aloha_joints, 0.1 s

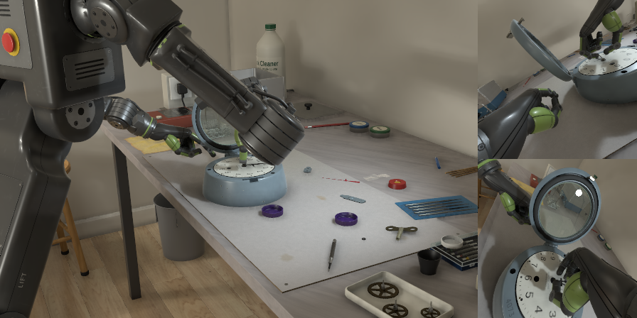R joints 23 46 -47 113 36 -56 23, 430 -154 73, -2 5 -100, 87 49 1, 3, tips 17 34 106, 18 60 108, 7 44 74, -10 40 66, -22 39 60. L joints 38 40 -80 99 2 -24 68, 449 43 26, 15 -34 -93, -83 47 -31, 0, tips 33 -78 94, 29 -110 122, 5 -40 64, -10 -38 59, -22 -37 54. Torso joints 470. Base. Camera -638 -989 554, 74 59 -33, 61 -79 -4
[0.657, 0.697, -1.402, 1.721, 0.028, -0.424, 1.188, 0.00, 0.033, -0.078, 0.094, 0.029, -0.110, 0.122, 0.005, -0.040, 0.064, -0.010, -0.038, 0.059, -0.022, -0.037, 0.054, 0.395, 0.798, -0.815, 1.964, 0.635, -0.985, 0.394, 0.03, 0.017, 0.034, 0.106, 0.018, 0.060, 0.108, 0.007, 0.044, 0.074, -0.010, 0.040, 0.066, -0.022, 0.039, 0.060, 0.470, 0.000, 0.000, 0.000]

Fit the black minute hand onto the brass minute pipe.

[0.656, 0.697, -1.401, 1.722, 0.027, -0.424, 1.188, 0.00, 0.033, -0.078, 0.094, 0.029, -0.110, 0.122, 0.005, -0.039, 0.065, -0.010, -0.038, 0.059, -0.022, -0.037, 0.055, 0.385, 0.796, -0.823, 1.939, 0.647, -0.943, 0.364, 0.04, 0.017, 0.033, 0.107, 0.018, 0.059, 0.107, 0.007, 0.044, 0.074, -0.010, 0.040, 0.066, -0.021, 0.039, 0.060, 0.470, 0.000, 0.000, 0.000]
